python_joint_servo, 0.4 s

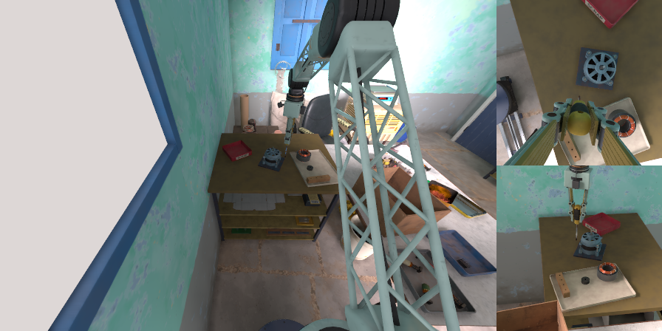R joints 1 49 73 0 58 111, 968 -20 266, -1 -1 -100, 93 -38 -1, 29. Torso joints 199. Base. Camera 64 211 837, 75 1 -66, 1 -100 0
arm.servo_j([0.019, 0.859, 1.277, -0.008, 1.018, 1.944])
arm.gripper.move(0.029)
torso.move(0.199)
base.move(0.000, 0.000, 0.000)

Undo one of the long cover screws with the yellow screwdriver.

arm.servo_j([-0.024, 0.911, 1.199, 0.001, 1.029, 2.123])
arm.gripper.move(0.000)
